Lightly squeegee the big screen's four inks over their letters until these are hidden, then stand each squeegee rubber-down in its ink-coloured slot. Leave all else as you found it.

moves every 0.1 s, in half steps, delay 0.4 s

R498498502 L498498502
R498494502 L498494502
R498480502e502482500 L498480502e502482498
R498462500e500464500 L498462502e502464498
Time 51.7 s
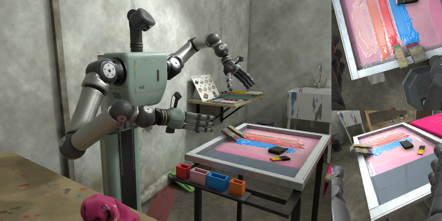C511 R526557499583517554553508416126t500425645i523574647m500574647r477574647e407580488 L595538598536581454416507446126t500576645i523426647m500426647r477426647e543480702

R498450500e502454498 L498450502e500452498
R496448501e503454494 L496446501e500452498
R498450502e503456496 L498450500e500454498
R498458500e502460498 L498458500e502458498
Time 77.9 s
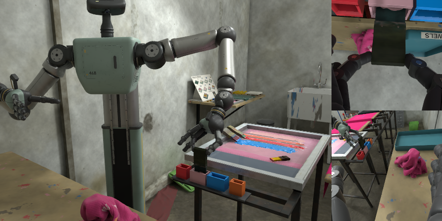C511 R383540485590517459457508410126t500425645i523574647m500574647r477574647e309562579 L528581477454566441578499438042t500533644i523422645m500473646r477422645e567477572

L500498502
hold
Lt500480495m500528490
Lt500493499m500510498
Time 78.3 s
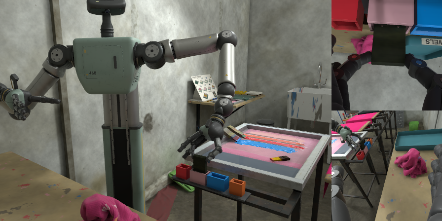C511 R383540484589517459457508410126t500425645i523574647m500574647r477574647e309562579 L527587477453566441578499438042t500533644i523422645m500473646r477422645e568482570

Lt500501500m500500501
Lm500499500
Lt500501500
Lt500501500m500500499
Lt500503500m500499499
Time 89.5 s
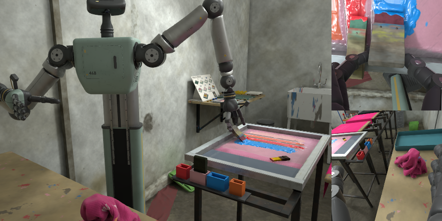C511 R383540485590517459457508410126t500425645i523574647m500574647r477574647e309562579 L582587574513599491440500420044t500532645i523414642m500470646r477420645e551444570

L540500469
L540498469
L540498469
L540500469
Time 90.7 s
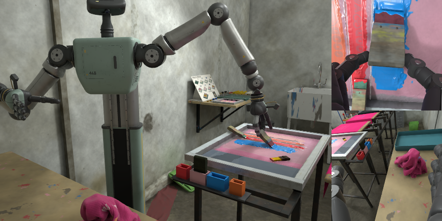C511 R383540485590517459457508410126t500425645i523574647m500574647r477574647e309562579 L609588553512599491440500420044t500532645i523414642m500470646r477420645e556452566

L531482476
L529474478
L531470476
L531480476
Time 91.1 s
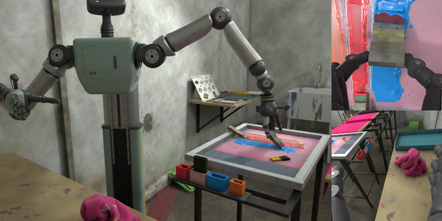C511 R383540485589517459457508410126t500425645i523574647m500574647r477574647e309562579 L618587546512599491440500420044t500532645i523414642m500470646r477420645e558457564

L531494476
L520500485
hold
hold
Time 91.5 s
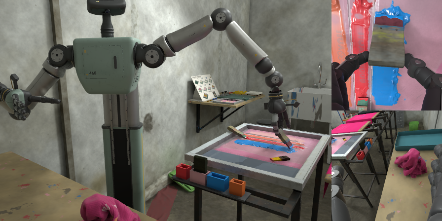C511 R383540485590517459457508410126t500425645i523574647m500574647r477574647e309562579 L625583541512599491440500420044t500532645i523414642m500470646r477420645e559458563

hold
hold
hold
L500510502
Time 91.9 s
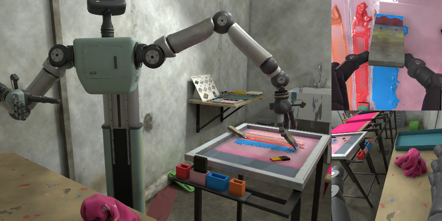C511 R383540484589517459457508410126t500425645i523574647m500574647r477574647e309562579 L629583538512599491440500420044t500532645i523414642m500470646r477420645e560461562

L500520502502500500500
L495522505
L488516511
L473508523
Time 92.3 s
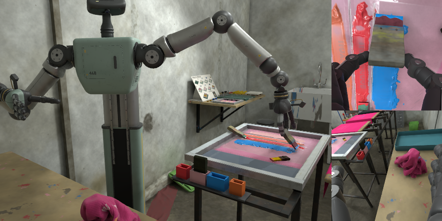C511 R383540485590517459457508410126t500425645i523574647m500574647r477574647e309562579 L629583538513599491440500420044t500532645i523414642m500470646r477420645e560461562

L464500531
L459496533
L457498535
L459498535e492478515
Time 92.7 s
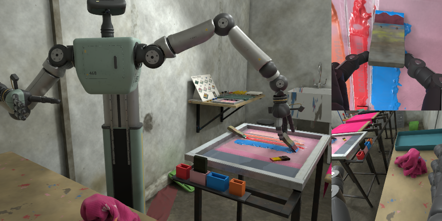C511 R383540484589517459457508410126t500425645i523574647m500574647r477574647e309562579 L628587539512599492440501420044t500532645i523414642m500470646r477420645e561464561

L459500533
L459498533
L457498535
L459498535
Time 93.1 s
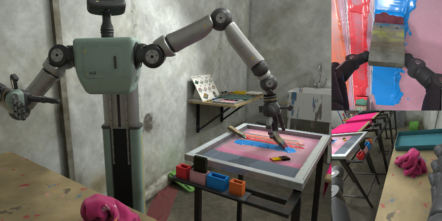C511 R383540485590517459457508410126t500425645i523574647m500574647r477574647e309562579 L619587546513599492440501420044t500532645i523414642m500470646r477420645e559458563

L459498535
L459498533
L457498533
L459498535
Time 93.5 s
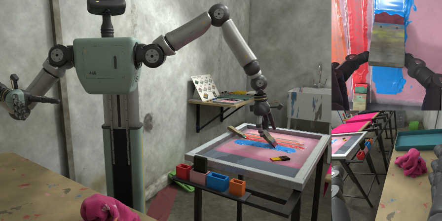C511 R383540485590517459457508410126t500425645i523574647m500574647r477574647e309562579 L610588553513599492440501420044t500532645i523414642m500470646r477420645e557453566

L457498535
L459498533
L459498535
L459500535
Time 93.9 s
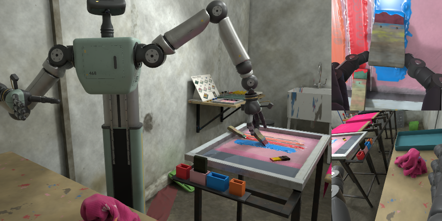C511 R383540485590517459457508410126t500425645i523574647m500574647r477574647e309562579 L602587559513599492440501420044t500532645i523414642m500470646r477420645e555449567

L459498533
L464490529
L468480526
L477468519
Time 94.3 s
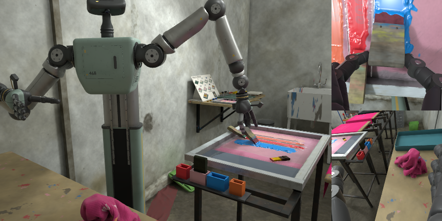C511 R383540485590517459457508410126t500425645i523574647m500574647r477574647e309562579 L593587566513599492440501420044t500532645i523414642m500470646r477420645e553446568

L486464512
L493474507
L497490504
hold
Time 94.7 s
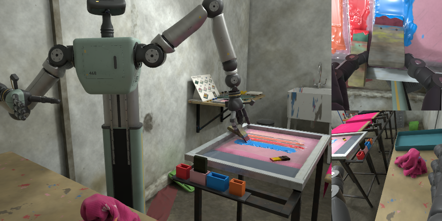C511 R383540485590517459457508410126t500425645i523574647m500574647r477574647e309562579 L586586571513599492440501420044t500532645i523414642m500470646r477420645e550443569

hold
hold
L498496482497492504500
L500492456493484505500
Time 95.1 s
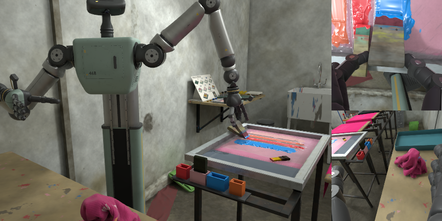C511 R383540485590517459457508410126t500425645i523574647m500574647r477574647e309562579 L584581573513599492440501420044t500532645i523414642m500470646r477420645e547439570

L499490429491478507500
L498488413489470507500
L495488402487466506500
L491488404485466504500
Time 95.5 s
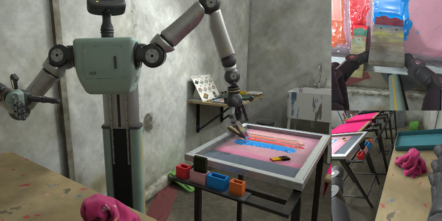C511 R383539485590517459457508410126t500425645i523574647m500574647r477574647e309562579 L584581570511599491443499418044t500532645i523414642m500470646r477420645e547439569

L486486407485466504500
L484486409485464504500
L483488413485466504500
L479488413483466506500
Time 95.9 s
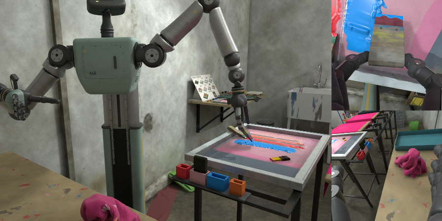C511 R383540484589517459457508410126t500425645i523574647m500574647r477574647e309562579 L584579550509598485463489408044t500532645i523414642m500470646r477420645e546438569

L475488412485466508500
L471488415487466510500
L469486417486468514500
L468486421485470518500
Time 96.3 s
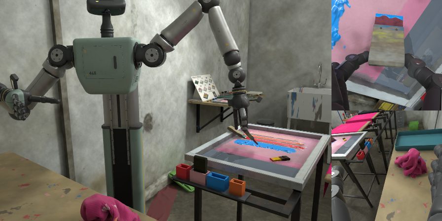C511 R383540485590517459457508410126t500425645i523574647m500574647r477574647e309562579 L582576533510597478485480403044t500532645i523414642m500470646r477420645e546438570

L468486425489472523500
L465486429490474527500
L464488435492476527500
L462488436492476529500
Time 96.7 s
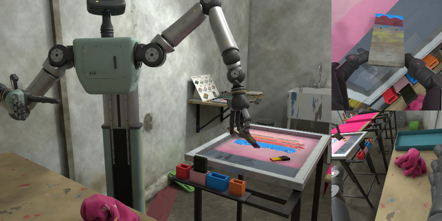C511 R383540484589517459457508410126t500425645i523574647m500574647r477574647e309562579 L575574511508595469514468406044t500532645i523414642m500470646r477420645e548440570

L462488440494478529500
L461488444496480530500
L457490446498480532500
L455494448498480532500
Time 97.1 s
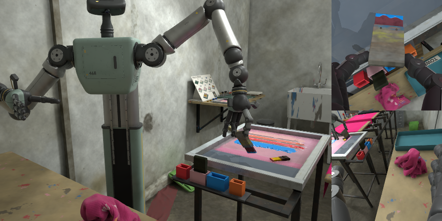C511 R383540485589517459457508410126t500425645i523574647m500574647r477574647e309562579 L568571495496593464539468413044t500532645i523414642m500470646r477420645e552445570

L454500450498480532500
L452508449500478530500
L446516448502478531500
L446520452502478529500
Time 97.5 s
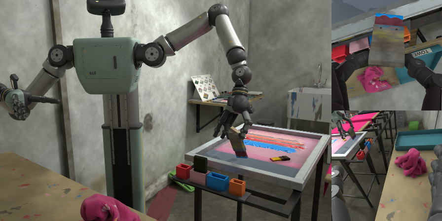C511 R383540485589517459457508410126t500425645i523574647m500574647r477574647e309562579 L559569482481589459558477422044t500532645i523414642m500470646r477420645e557453569

L455518462501482522500
L465514475500488516500
L479506489499492508500
hold
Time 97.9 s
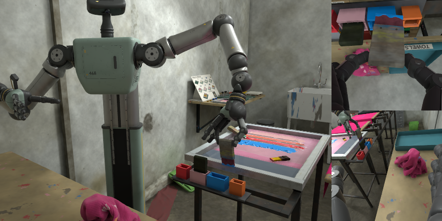C511 R383540485589517459457508410126t500425645i523574647m500574647r477574647e309562579 L548572471467584456574493433044t500532645i523414642m500470646r477420645e562464566

L498496502
hold
hold
L498508502500502500500
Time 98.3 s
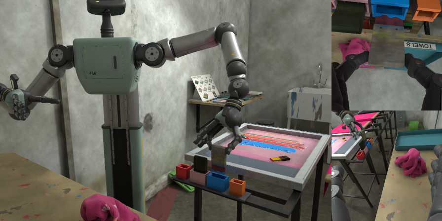C511 R383540484589517459457508410126t500425645i523574647m500574647r477574647e309562579 L542575465463580453580501439044t500532645i523414642m500470646r477420645e565474564

L498518502
L497522504
L499522504
L499530504
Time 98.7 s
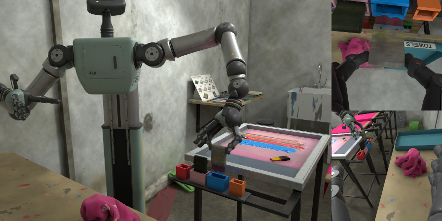C511 R383540484590517459457508410126t500425645i523574647m500574647r477574647e309562579 L542575465463580453579501439044t500532645i523414642m500470646r477420645e565474564

L500536502
L500534502
L497526504
L498512502
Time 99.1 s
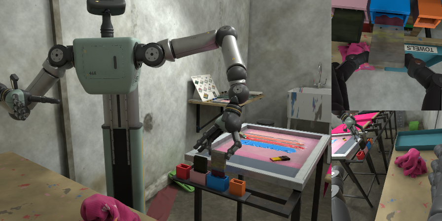C511 R383540484589517459457508410126t500425645i523574647m500574647r477574647e309562579 L542581465462580454579501439044t500532645i523414642m500470646r477420645e566477563

hold
hold
hold
hold
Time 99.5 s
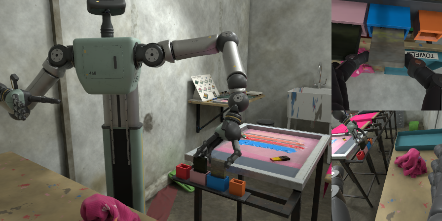C511 R383540484589517459457508410126t500425645i523574647m500574647r477574647e309562579 L542588465462580454579501439044t500532645i523414642m500470646r477420645e567483562

hold
L498496502
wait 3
Lt500488498m500517496
Lt500501500m500501500
Lm500499500
hold
Lt500501500
Lm500500499
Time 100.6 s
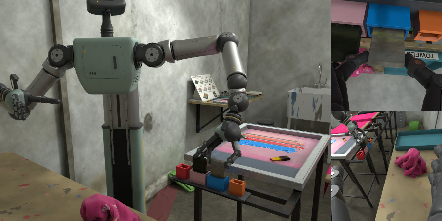C511 R383540484590517459457508410126t500425645i523574647m500574647r477574647e309562579 L542588465463580453579501439046t500532645i523414642m500469647r477420645e567484562

Lt500504500m500497500
hold
hold
Lt500501500i500498499r500497499
hold
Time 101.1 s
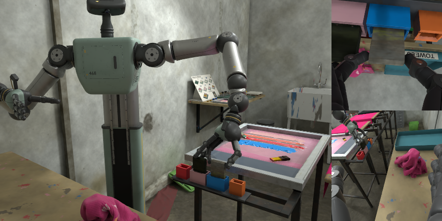C511 R383540484590517459457508410126t500425645i523574647m500574647r477574647e309562579 L542588465463580453579501439050t500535645i523414642m500467646r477420645e567484562

Lr500498499
Li500499499r500499499
Li500498499r500498498
hold
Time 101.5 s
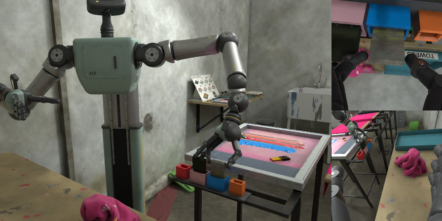C511 R383540485590517459457508410126t500425645i523574647m500574647r477574647e309562579 L542588465463580453579501439055t500537645i523412641m500465647r477418644e567484562

L498486502i500496497
L500468502i500497498
L509456509499502496500t500497500i500485488m500504500r500482487
L525458526497508490500t500495500m500505500e489440509
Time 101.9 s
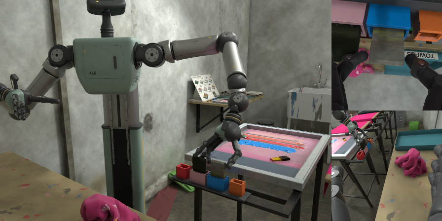C511 R383540484590517459457508410126t500425645i523574647m500574647r477574647e309562579 L542588465463580453579501439055t500537645i523413641m500465647r477417643e567484562

L539468542496514481500m500505500
L551482553496516471500t500495500m500504500
L555492560496518467500t500494499i500497497m500510498r500499500
L553494559499518466500t500499500i500497497m500501500r500499499
